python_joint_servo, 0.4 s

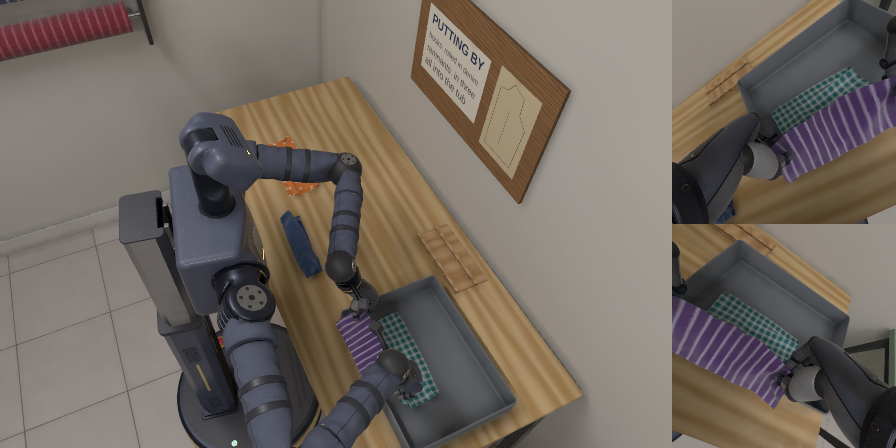R joints 70 90 -85 126 77 -60 33, 374 -345 134, -34 7 -94, 94 14 -32, 0, tips 20 48 121, 16 60 126, 4 48 122, -12 49 122, -27 51 109. L joints 78 -5 -94 105 59 -94 122, 344 -154 134, -30 -17 -94, -94 -15 32, 0, tips 15 -46 121, 17 -59 126, 4 -56 125, -13 -50 121, -28 -52 109. Torso joints 699. Base. Camera 109 -787 1414, 16 59 -79, 97 -25 1
right.servo_j([1.230, 1.570, -1.482, 2.203, 1.344, -1.043, 0.580])
right.gripper.move(0.000)
right.move_thumb(0.020, 0.048, 0.121)
right.move_index(0.016, 0.060, 0.126)
right.move_middle(0.004, 0.048, 0.122)
right.move_ring(-0.012, 0.049, 0.122)
right.move_little(-0.027, 0.051, 0.109)
left.servo_j([1.369, -0.089, -1.640, 1.829, 1.036, -1.643, 2.123])
left.gripper.move(0.000)
left.move_thumb(0.015, -0.046, 0.121)
left.move_index(0.017, -0.059, 0.126)
left.move_middle(0.004, -0.056, 0.125)
left.move_ring(-0.013, -0.050, 0.121)
left.move_little(-0.028, -0.052, 0.109)
torso.move(0.699)
base.move(0.000, 0.000, 0.000)

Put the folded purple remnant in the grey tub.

right.servo_j([1.223, 1.403, -1.471, 2.028, 1.378, -1.127, 0.568])
right.move_thumb(0.020, 0.072, 0.108)
right.move_index(0.020, 0.036, 0.117)
right.move_middle(0.005, 0.047, 0.120)
left.servo_j([1.334, -0.031, -1.617, 1.696, 1.078, -1.539, 1.944])
left.move_thumb(0.019, -0.071, 0.108)
left.move_index(0.019, -0.037, 0.118)
left.move_middle(0.004, -0.047, 0.121)
